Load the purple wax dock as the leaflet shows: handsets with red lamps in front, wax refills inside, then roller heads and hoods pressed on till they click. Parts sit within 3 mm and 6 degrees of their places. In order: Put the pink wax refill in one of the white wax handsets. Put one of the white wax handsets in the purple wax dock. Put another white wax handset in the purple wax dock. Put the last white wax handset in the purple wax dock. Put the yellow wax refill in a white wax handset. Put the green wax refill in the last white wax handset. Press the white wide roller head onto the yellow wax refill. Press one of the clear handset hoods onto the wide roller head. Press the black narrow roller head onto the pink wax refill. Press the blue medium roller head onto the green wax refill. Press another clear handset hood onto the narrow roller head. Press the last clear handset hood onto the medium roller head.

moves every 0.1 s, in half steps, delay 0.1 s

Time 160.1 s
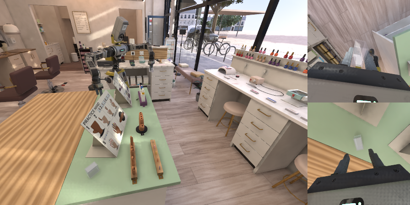C530 R380645515500600500577500436058e346571576 L497634697500600500452500413033e481564766

R502566499
R500544500
R500526500
R500512500
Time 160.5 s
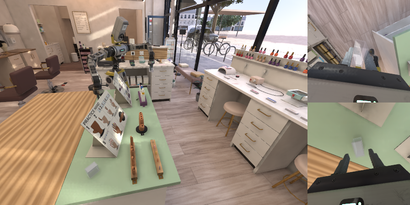C530 R380658515500600500577500436058e351575575 L497634697500600500452500413033e481564766

hold
hold
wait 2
R503508503
R504520505
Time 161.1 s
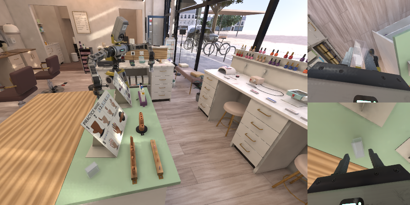C530 R380659515500600500577500436058e352576575 L497634697500600500452500413033e481564766

R504532505
R501540502
R503538500
R501532502
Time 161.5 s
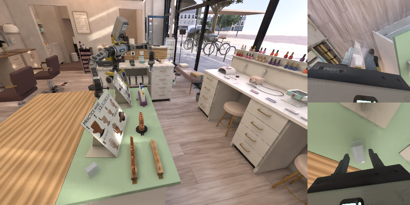C530 R381666515500600500577500436058e355578575 L497634697500600500452500413033e481564766

R500522500
R500514500500500500460
R499506498500500500460
R500502500500500500460
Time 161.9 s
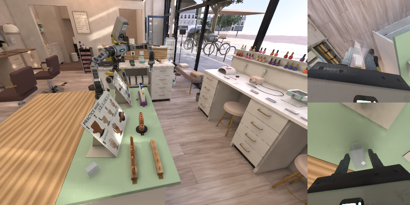C530 R381670515500600500577500436033e358582575 L497634697500600500452500413033e481564766

R500500500500500500490
R500496500500500500490
R500482500500500500490
R500462500
R500430500
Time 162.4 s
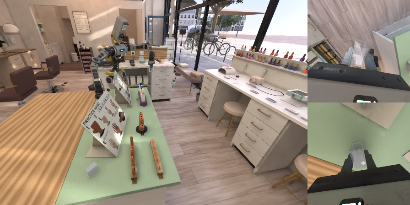C530 R381669515500600500577500436033e357581574 L497634697500600500452500413033e481564766

R500402500
R500382500
R500376500
R500374500
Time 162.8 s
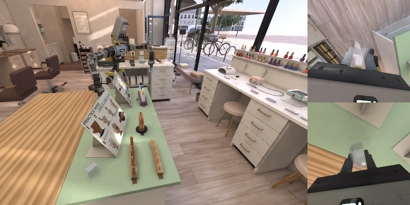C530 R381646515500600500577500436033e346571576 L497634697500600500452500413033e481564766

R498374501
R503372503
R508374506500498500500
R526382520500492500500
